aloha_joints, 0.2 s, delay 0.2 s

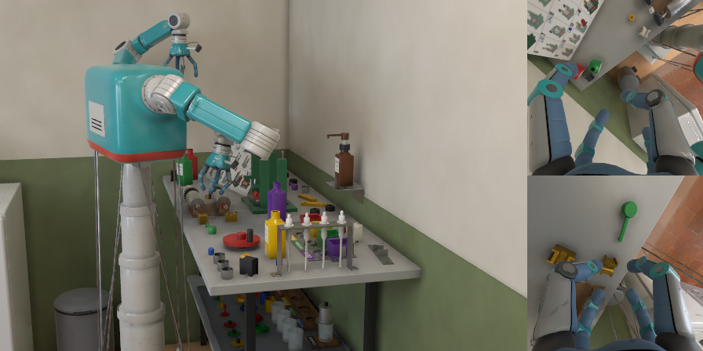R joints 44 53 -68 139 73 -91 -55, 204 -195 124, -24 3 -97, -80 56 22, 46, tips 0 -30 123, 29 0 123, 0 30 123, -29 0 123. L joints 79 89 -36 119 -57 115 -38, 309 348 477, 0 0 -100, -12 -99 0, 26, tips 0 20 123, 65 0 123, 0 -20 123, -66 0 123. Torso joints 590. Base. Camera -707 -2252 646, 46 86 -21, 88 -47 0
[1.380, 1.549, -0.629, 2.079, -1.003, 2.001, -0.655, 0.21, 0.000, 0.020, 0.123, 0.065, 0.000, 0.123, 0.000, -0.020, 0.123, -0.066, 0.000, 0.123, 0.770, 0.930, -1.188, 2.420, 1.277, -1.595, -0.968, 0.36, 0.000, -0.030, 0.123, 0.029, 0.000, 0.123, 0.000, 0.030, 0.123, -0.029, 0.000, 0.123, 0.590, 0.000, 0.000, 0.000]

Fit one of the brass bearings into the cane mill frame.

[1.380, 1.548, -0.629, 2.079, -1.002, 2.001, -0.654, 0.21, 0.000, 0.019, 0.123, 0.064, 0.000, 0.123, 0.000, -0.019, 0.124, -0.065, 0.000, 0.123, 0.738, 0.793, -1.353, 2.357, 1.061, -1.535, -1.240, 0.37, 0.000, -0.030, 0.123, 0.029, 0.000, 0.123, 0.000, 0.030, 0.123, -0.030, 0.000, 0.123, 0.590, 0.000, 0.000, 0.000]
